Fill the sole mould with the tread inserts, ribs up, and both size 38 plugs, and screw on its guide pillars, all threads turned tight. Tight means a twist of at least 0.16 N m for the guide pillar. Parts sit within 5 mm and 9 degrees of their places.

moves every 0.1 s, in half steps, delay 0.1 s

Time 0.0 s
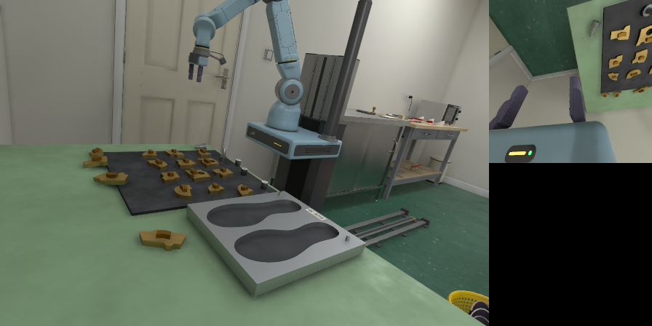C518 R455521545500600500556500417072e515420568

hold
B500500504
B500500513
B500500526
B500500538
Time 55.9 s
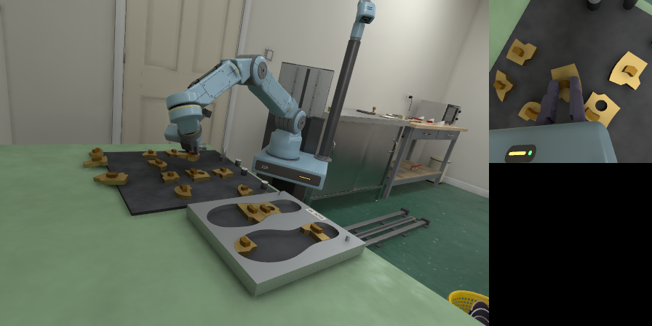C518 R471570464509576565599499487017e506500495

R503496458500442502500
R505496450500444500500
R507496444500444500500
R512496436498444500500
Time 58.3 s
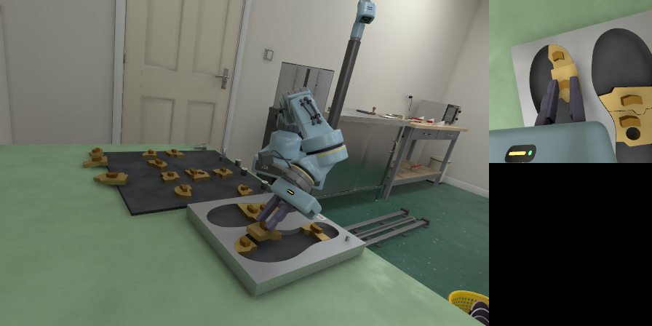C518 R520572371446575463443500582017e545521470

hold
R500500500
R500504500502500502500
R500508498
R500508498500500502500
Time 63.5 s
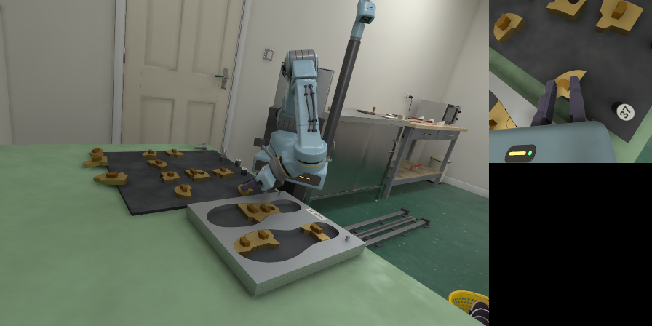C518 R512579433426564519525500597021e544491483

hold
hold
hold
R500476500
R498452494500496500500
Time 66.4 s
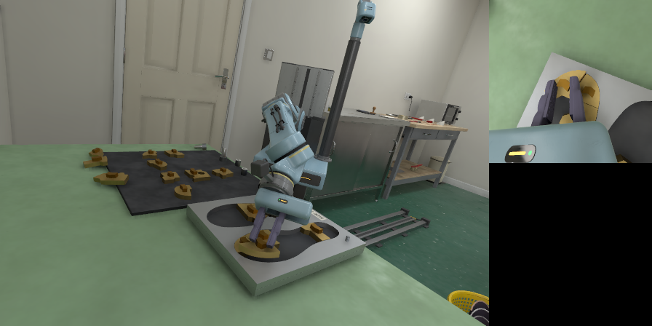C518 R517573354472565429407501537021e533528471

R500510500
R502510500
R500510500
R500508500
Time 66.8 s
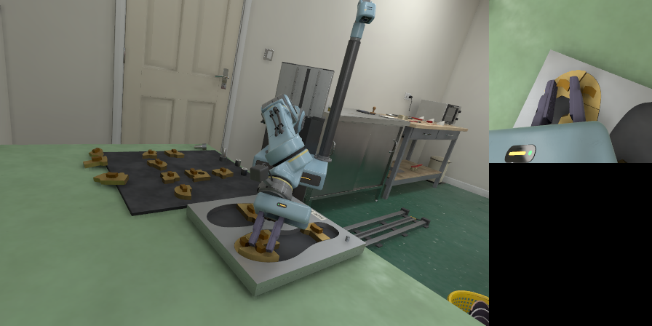C518 R517575354473565429407501537021e533529471

R500508500
R500508500
R500510500
hold
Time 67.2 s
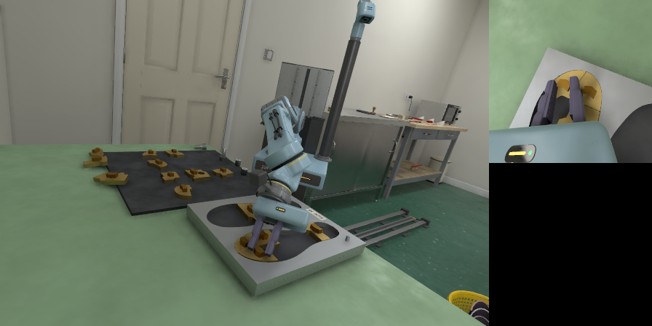C518 R517577354473565429407501537021e533530471

hold
R500504500500500500510
R500504500500500500507
hold
hold
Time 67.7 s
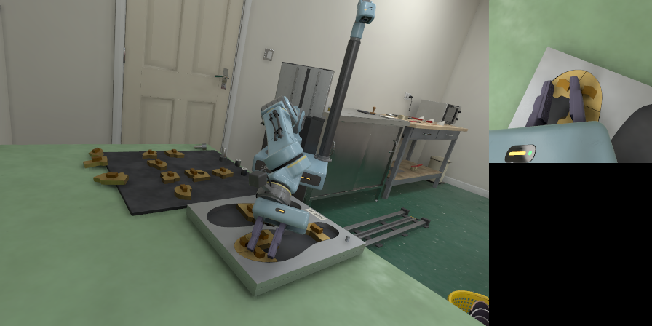C518 R517577354473564428407501537030e533530471

hold
hold
R498496502
R496484502
R484470508500506500500
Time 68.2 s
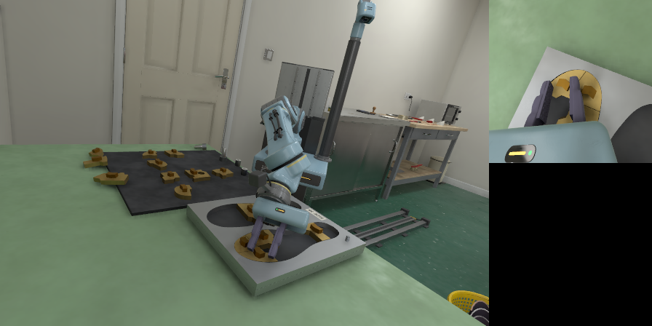C518 R516577355473564429407501537028e533530471

R453470529500522500500
R421476550500536500503
R404482561500544498500e467450523
R406490568502544498500
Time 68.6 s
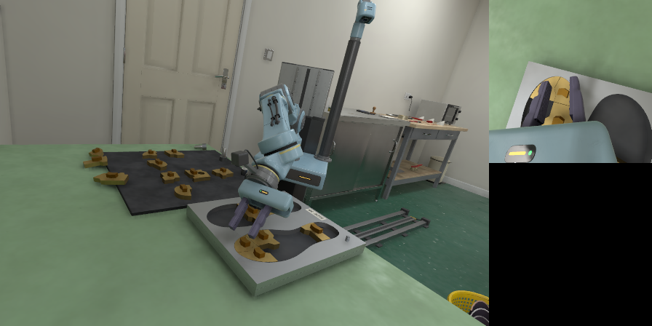C518 R504571362460564435416501553031e530521474

R408492574502546500500
R414492576502546500500
R418496580502546500500
R420498584502546500500
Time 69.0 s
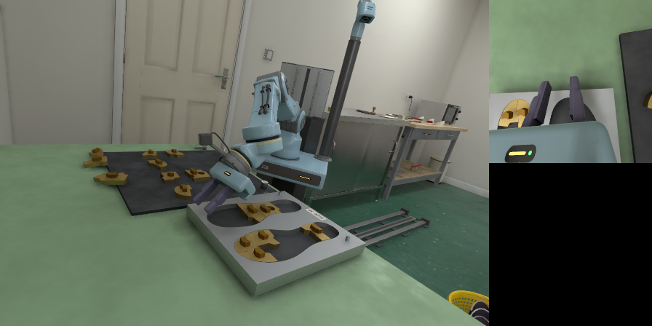C518 R484569378441565453439502579031e524512479

R426496586502548498500e479478519
R428496590502548498500
R433498594502548498500
R439498596500548500500
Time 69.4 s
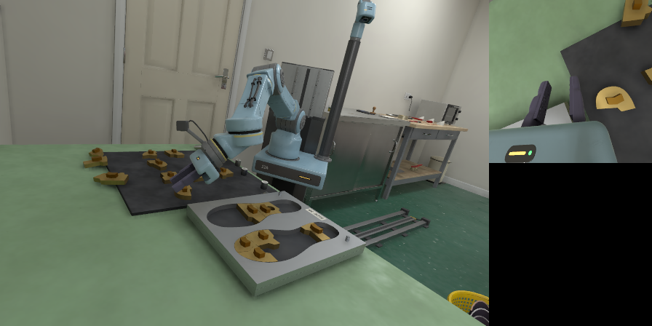C518 R467569398429566477470501595031e520506483

R443500601500550500500
R447500603502552498500
R453500605502552498500
R457498609502554498500e477488521
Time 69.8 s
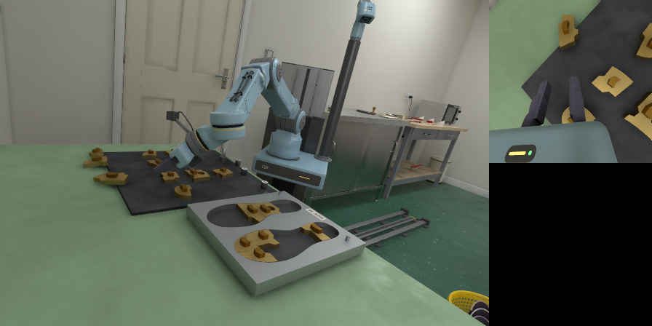C518 R455568420425566505508501600031e517502487

R465498611502558498500e475490521
R473502609500560498500
R481502606500558498500
R485500604500558496500
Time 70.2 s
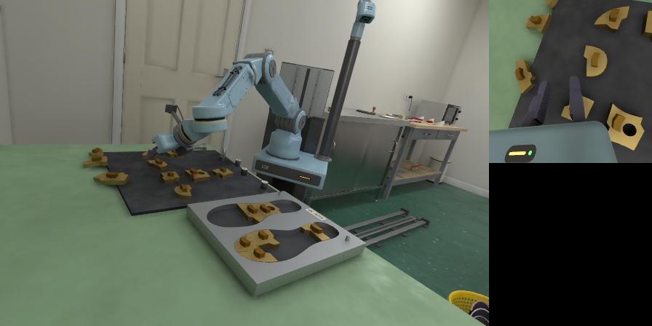C518 R448568444435567535549501587031e512499492

R491500598500560496500
R500502592500560498500
R506504584500558498500
R508504580500558498500
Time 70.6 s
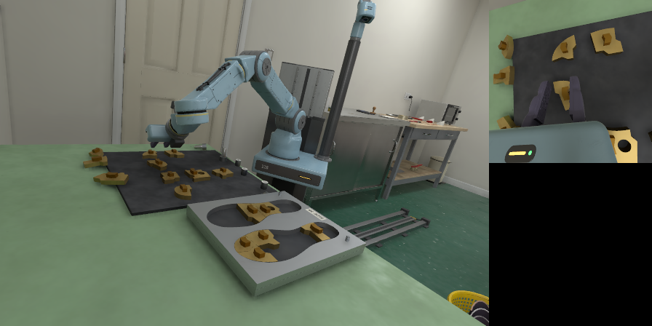C518 R446568465457568559582501558031e507497496

R512504570500558498500e469508521
R516504562500560496500
R517504554498560496500
R517506544498560498500
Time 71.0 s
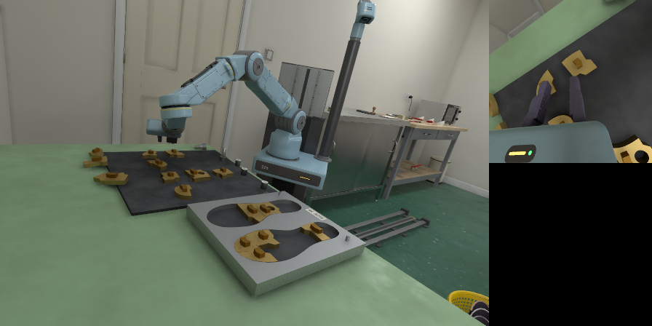C518 R449569480487569572599501517031e501498500

R517508536498560500500
R515508526500554498500
R510508518500542498500
R506510508500526498500
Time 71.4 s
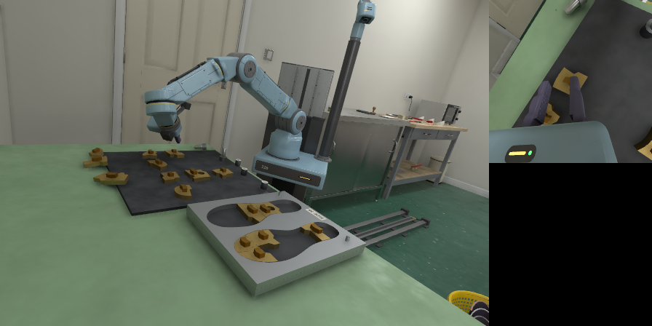C518 R452570488518569570597500475031e496500504

R504506502500512500500
R502502502500504500500
hold
hold
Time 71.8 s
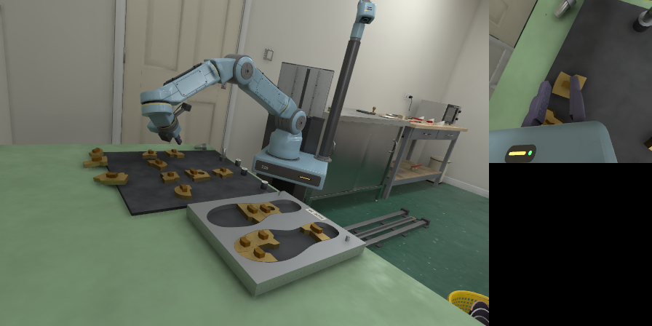C518 R453571489524569568594500467031e494502505

R500516498
R500534498
R500536500
R500526502
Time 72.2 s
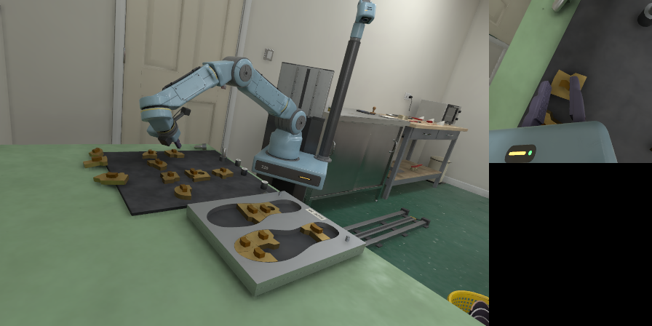C518 R453576488524569568594500467031e493504504

R500516500
R498510500
hold
hold
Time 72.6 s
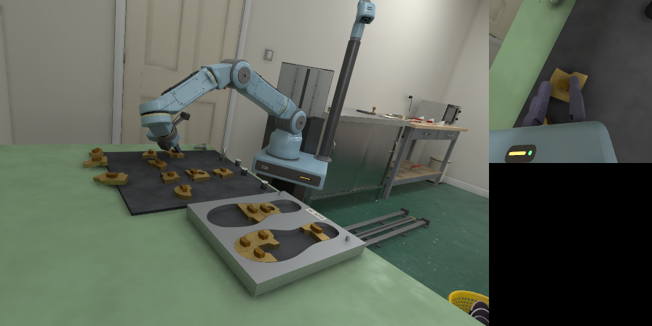C518 R452579489524569568594500467031e492506504

R500500500500500500469
hold
hold
hold
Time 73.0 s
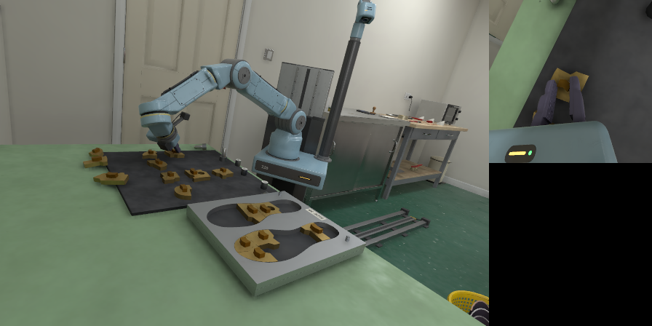C518 R452579489524569568594500467021e492506504

hold
hold
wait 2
R500474500
R500450498500496500500
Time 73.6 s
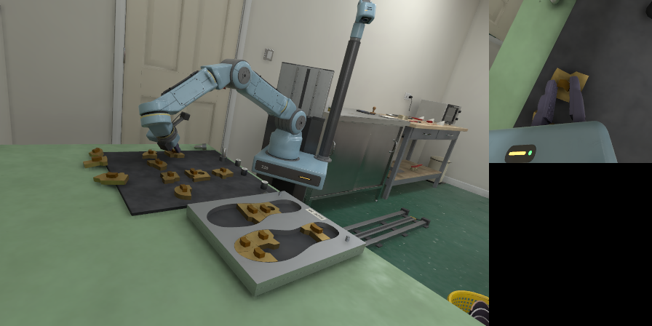C518 R452579489524569568594500467021e492506504

R498446490500478502500
R494460482500456502500
R493472472500444500500e530470491
R491482464500440500500e526476489
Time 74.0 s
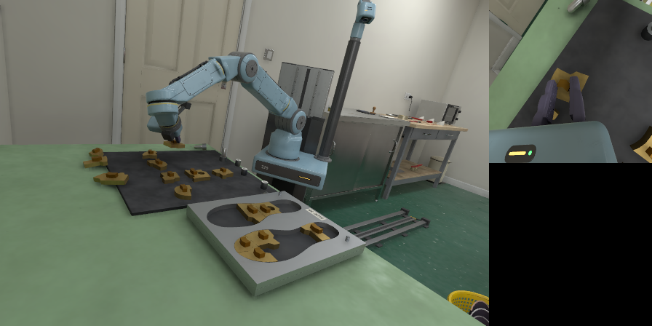C518 R452569486508570571599500489021e497500503

R489490454500440500500
R493492446500442500500
R496492440500442502500
R498494432500440502500
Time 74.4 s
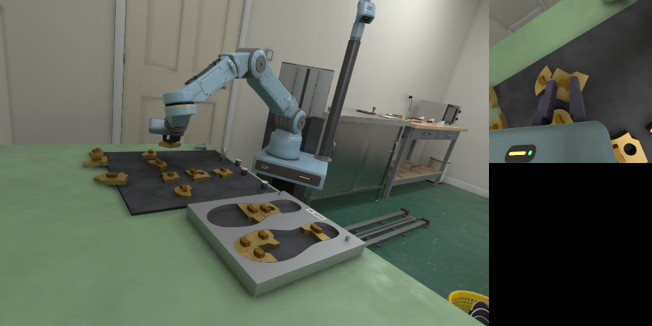C518 R450566475477569568595500533021e503496500

R500496422500440500500
R504496416500442500500
R512496410498442500500
R517496404498442500500e520498487
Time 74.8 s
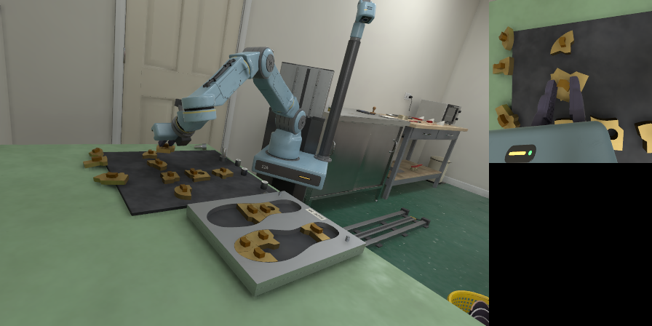C518 R450566458450569552571500570021e510494496

R525498397498440500500e518504484
R529500395500440502500e520506483
R539500393500442502500
R543498393498444500500
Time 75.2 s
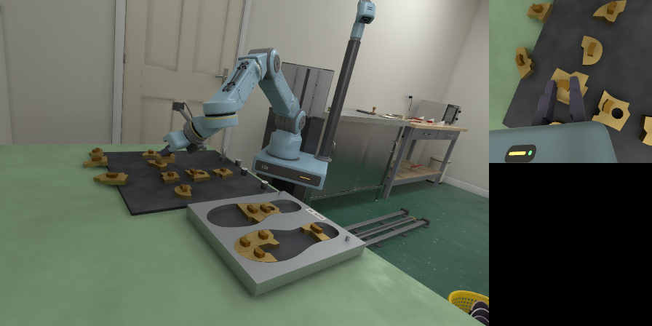C518 R456565436432569525534500594021e514495493

R551500393498444500500
R555500395500446500500
R559500400500448500500
R563502404498450500500
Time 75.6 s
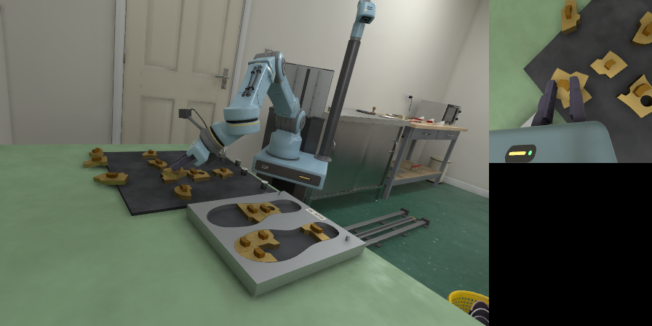C518 R467566413428569496493499600021e520497488

R569502406498450500500e512520482
R572502410500452500500
R574502414498454500500
R580504416498454500500
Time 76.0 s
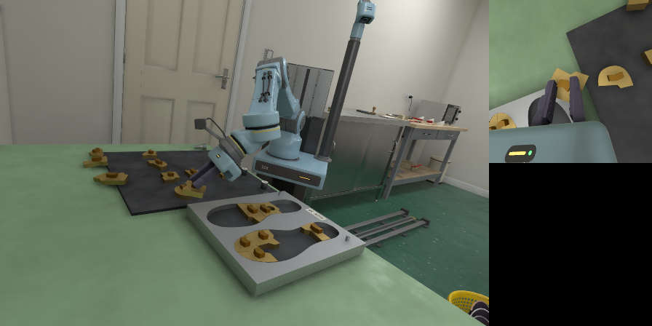C518 R482566393435569470457499590021e523501484

R584504418500452500500
R586504422500454498500
R592506426498454498500
R594508430498454500500e513536480
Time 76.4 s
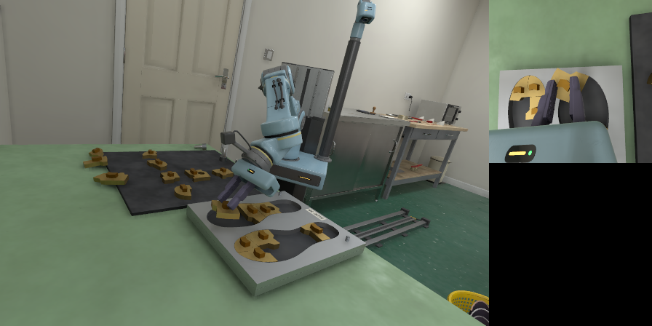C518 R501567375449570449429499570021e528507480

R594510436498456500500
R592514442500456500500
R575516458500466500500
R549518473500478498500
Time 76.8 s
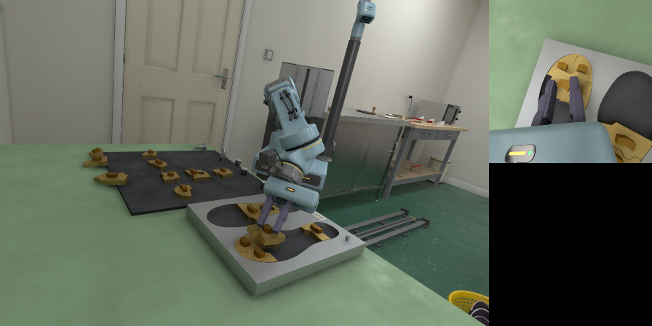C518 R522570362468569435410499543021e532515475

R522512487
R506504496
R500498500498500500500
hold
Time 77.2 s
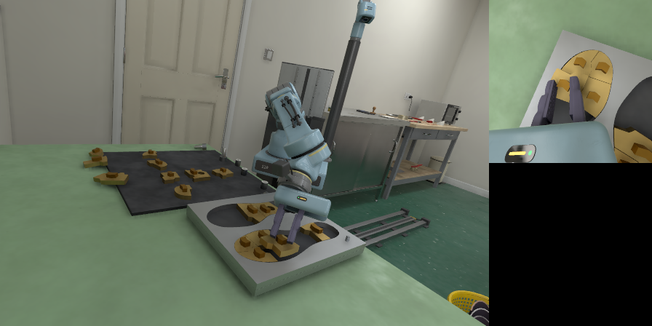C518 R526572360473570433407500537021e534519473

hold
R498498502
hold
R500500500
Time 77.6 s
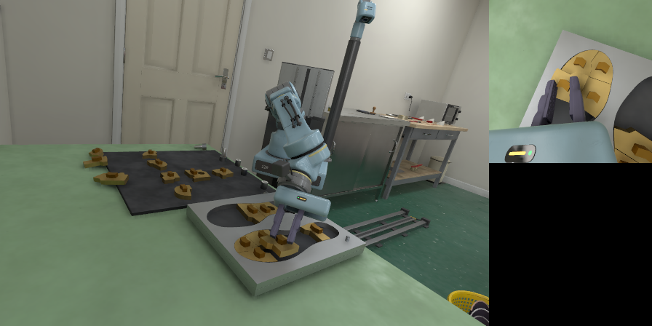C518 R526572360473569433407500537021e534519473

R500504500
R500508500
R500510500
R500508500
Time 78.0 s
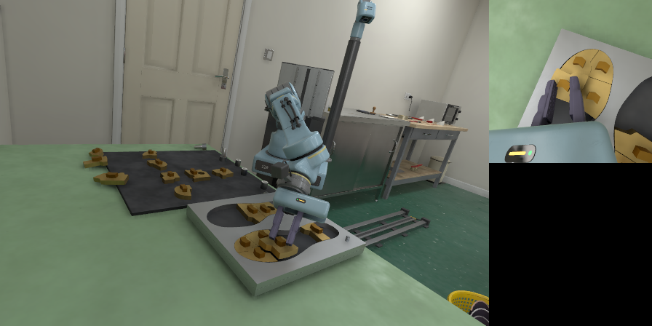C518 R526574360473569433407500537021e534519473

R500508500500500502500
R500508500
R500508500
R500506500
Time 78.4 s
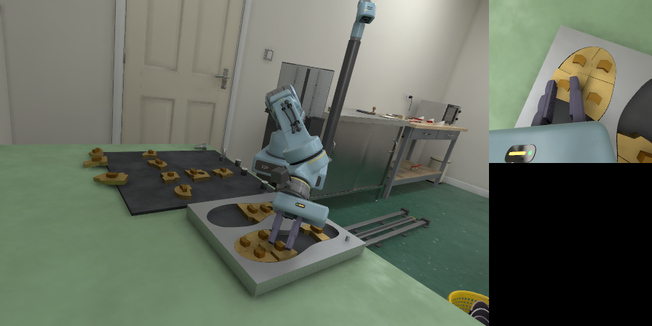C518 R526576360473569433407499537021e534521473

R500506500
R500506500
hold
hold
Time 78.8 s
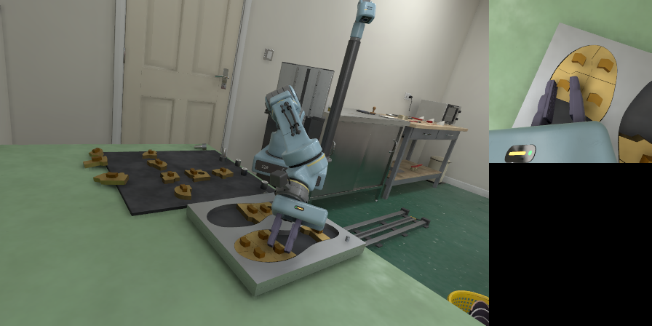C518 R526577360473569433407499537021e534521472

R500502500500500500510
R500502500500500500507
hold
hold
hold
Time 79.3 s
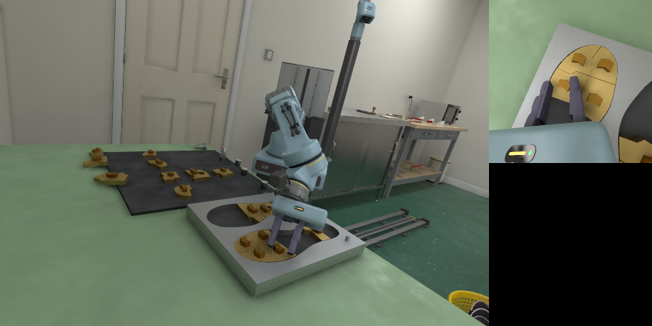C518 R526577360473569433407499537028e534522472

R498498502
R498490502
R496478502
R478470513502502498500
R443472535502506498500
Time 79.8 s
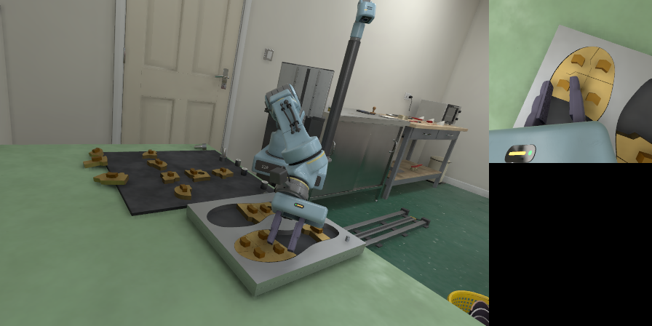C518 R526575360473569433407499537028e534520473

R417478552502510500495e441450538
R408486560502512500500e439454538
R408492560502514498500e443460541
R406494562502514498500e445466541
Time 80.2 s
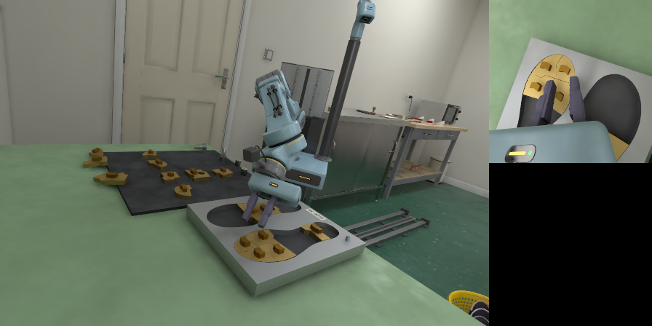C518 R510570370469570436410499543023e523510480

R406496560502512498500
R406498562504512500500
R406496562502514500500
R408498562502514498500
